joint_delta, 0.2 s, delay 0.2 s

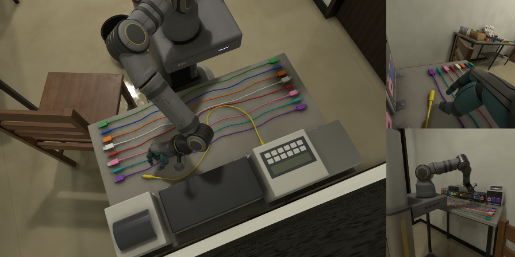R joints 53 70 55 93 80 -93 9, 467 -249 52, 32 -42 -85, -79 -61 0, 9, tips 13 24 104, 13 55 105, 5 36 62. Torso joints 575. Base. Camera 732 -175 974, -34 9 -94, 37 93 -5

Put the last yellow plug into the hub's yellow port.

R475537470466444487588513t500491500i500509500m500500500
